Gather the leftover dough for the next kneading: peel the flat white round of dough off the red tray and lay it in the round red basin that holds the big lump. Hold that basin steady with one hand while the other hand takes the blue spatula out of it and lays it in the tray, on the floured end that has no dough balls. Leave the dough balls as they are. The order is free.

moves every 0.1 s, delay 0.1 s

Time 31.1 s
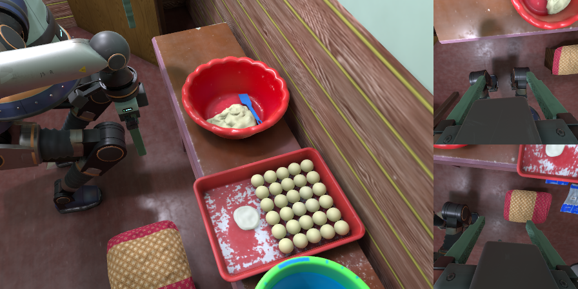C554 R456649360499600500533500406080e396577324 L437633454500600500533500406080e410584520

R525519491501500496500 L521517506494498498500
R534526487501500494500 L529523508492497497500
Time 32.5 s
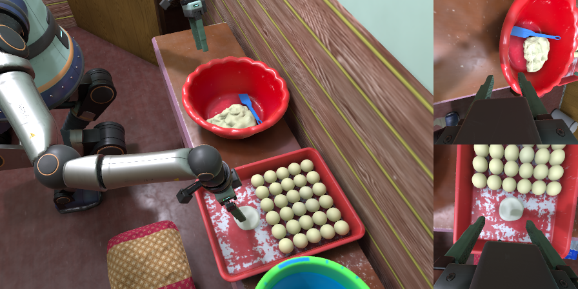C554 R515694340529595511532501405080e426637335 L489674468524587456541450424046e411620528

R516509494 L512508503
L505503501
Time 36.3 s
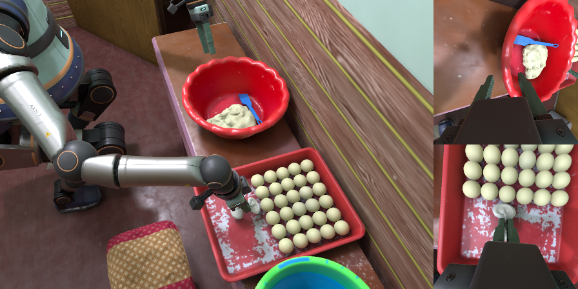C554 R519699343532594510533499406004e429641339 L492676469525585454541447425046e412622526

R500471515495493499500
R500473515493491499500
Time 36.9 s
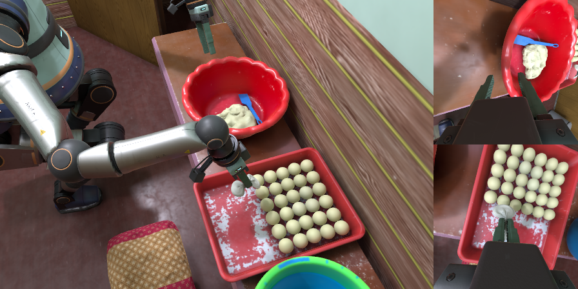C554 R519683352535594504549485414004e429636337 L492676469525585454541447425046e412622526

R500499501499499500500
hold
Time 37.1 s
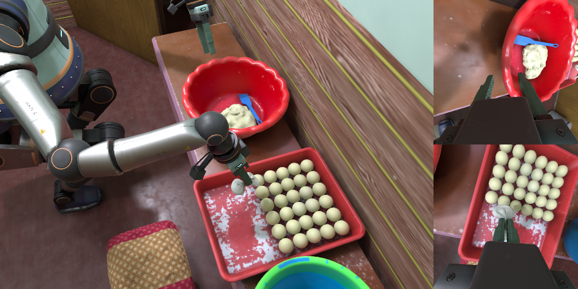C554 R519683352534594503550485415004e429636337 L492676469525585454541447425046e412622526

hold
R499493508498497500500
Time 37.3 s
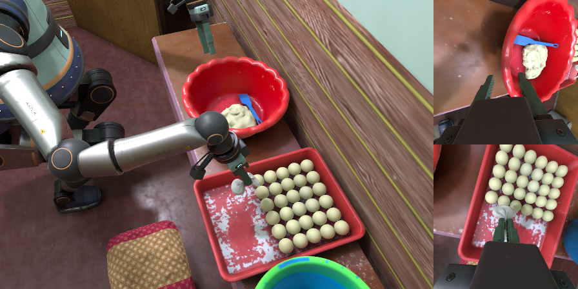C554 R519683352535594503550484415004e429636337 L492676469525585454541447425046e412622526

R498485517495493500500
R496479527491489499500
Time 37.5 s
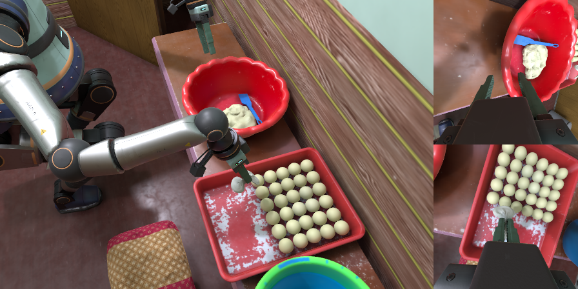C554 R519680356535594502554481418004e430635337 L492676469525585454541447425046e412622526

R496477534488485499500
R495477541485482500500
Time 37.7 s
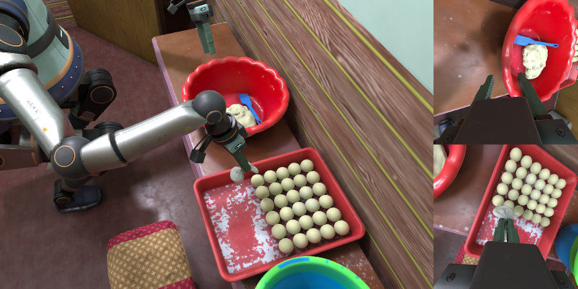C554 R518676361535594498560476424004e430635338 L492676469525585454541447425046e412622526

R495480543484481501500
R495484545484480502500
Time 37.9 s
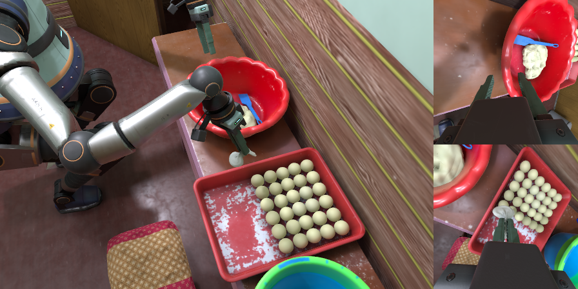C554 R516670372536593491572466440004e436635343 L492676469525585454541447425046e412622526

R495488548483479503500
R494493548482479503500
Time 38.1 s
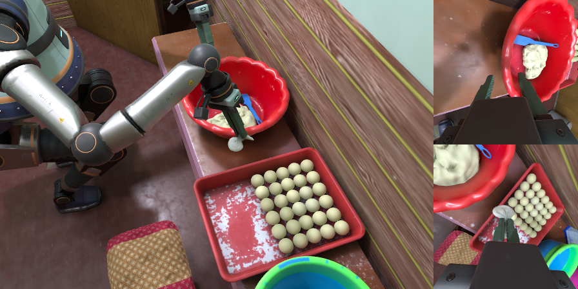C554 R515668380536592486579462453004e438635346 L492676469525585454541447425046e412622526

R494496548482479503500
R495498549481478503500
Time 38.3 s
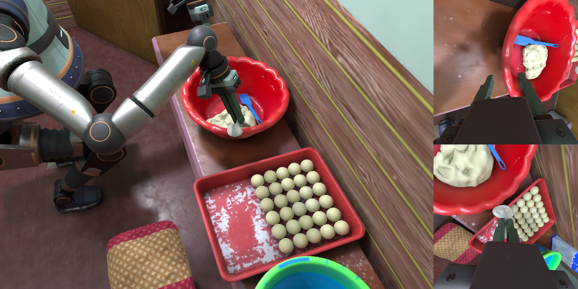C554 R514667390537591480586458471004e443635353 L492676469525585454541447425046e412622526

R495501549481478503500
R496507546482479504500
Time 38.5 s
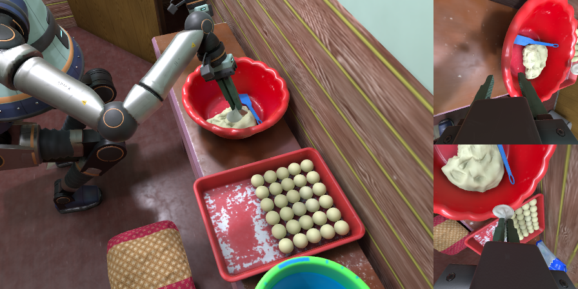C554 R513666401539588473590457493004e447635361 L492676469525585454541447425046e412622526

R496514543483481504500
R497524535486484503500
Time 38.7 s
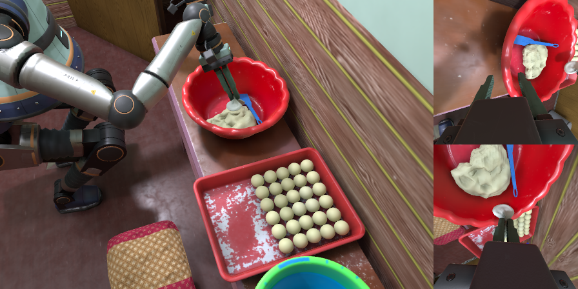C554 R512668411541585468591460513004e450634369 L492676469525585454541447425046e412622526

R498533525490488502500
R499539514494492502500
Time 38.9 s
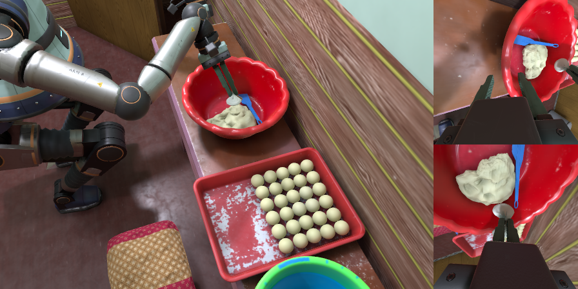C554 R511676419544582463589465529004e451637379 L492676469525585454541447425046e412622526

R499540508496495501500
R500536504
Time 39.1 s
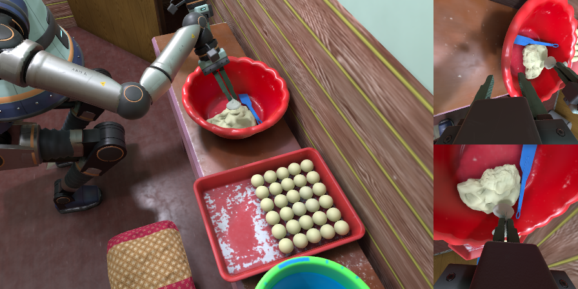C554 R511685421545581462588467534004e450640381 L492676469525585454541447425046e412622526

R500530502499499500500
R500523501
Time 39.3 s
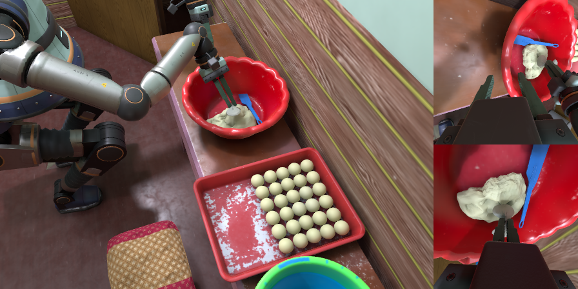C554 R511692422545581462588467534004e449643382 L492676469525585454541447425046e412622526

R500518500
R500511499
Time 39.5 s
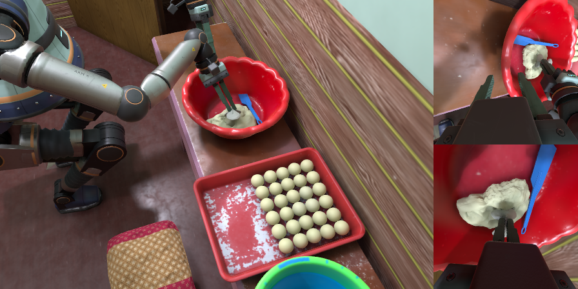C554 R511695422545581462588467535004e449643382 L492676469525585454541447425046e412622526

hold
hold
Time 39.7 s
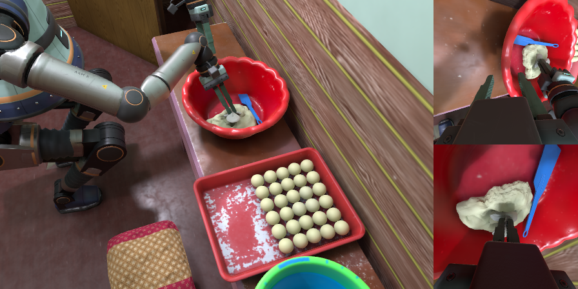C554 R511697421545581462588467535004e448644382 L492676469525585454541447425046e412622526

hold
R500500500500500501528 L504508496500500500496
